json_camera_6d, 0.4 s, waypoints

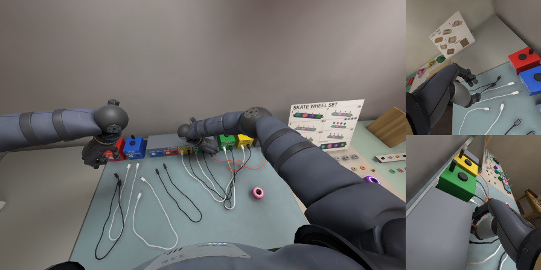R 45 94 754, 9 61 79, 99 1 -11, 5, tips 11 36 124, 23 56 126, 6 57 125, -10 42 56, -22 42 51. L -342 87 498, -1 60 80, 96 -22 18, 24, tips 15 -27 124, 23 -66 125, 6 -67 125, -10 -40 66, -21 -39 60. Base. Head -7 50. Camera 681, 0 -64 -76
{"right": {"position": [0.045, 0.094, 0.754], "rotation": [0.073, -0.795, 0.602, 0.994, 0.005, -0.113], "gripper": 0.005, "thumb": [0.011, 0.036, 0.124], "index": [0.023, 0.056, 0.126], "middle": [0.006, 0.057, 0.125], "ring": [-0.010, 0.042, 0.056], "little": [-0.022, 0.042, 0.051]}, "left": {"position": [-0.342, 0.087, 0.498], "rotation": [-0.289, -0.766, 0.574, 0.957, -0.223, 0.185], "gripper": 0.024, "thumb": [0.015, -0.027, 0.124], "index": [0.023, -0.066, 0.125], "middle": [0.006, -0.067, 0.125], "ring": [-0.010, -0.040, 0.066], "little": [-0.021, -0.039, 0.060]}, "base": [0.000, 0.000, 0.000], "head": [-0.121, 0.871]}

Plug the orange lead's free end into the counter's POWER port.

{"right": {"position": [0.045, 0.096, 0.751], "rotation": [0.072, -0.800, 0.596, 0.994, 0.007, -0.111], "gripper": 0.000, "thumb": [0.016, 0.053, 0.118], "index": [0.021, 0.046, 0.122], "middle": [0.005, 0.049, 0.121], "ring": [-0.011, 0.041, 0.057], "little": [-0.021, 0.042, 0.051]}, "left": {"position": [-0.343, 0.087, 0.499], "rotation": [-0.289, -0.765, 0.575, 0.957, -0.223, 0.185], "gripper": 0.025, "thumb": [0.015, -0.027, 0.124], "index": [0.024, -0.067, 0.125], "middle": [0.006, -0.067, 0.125], "ring": [-0.010, -0.040, 0.066], "little": [-0.021, -0.038, 0.060]}, "base": [0.000, 0.000, 0.001], "head": [-0.121, 0.872]}
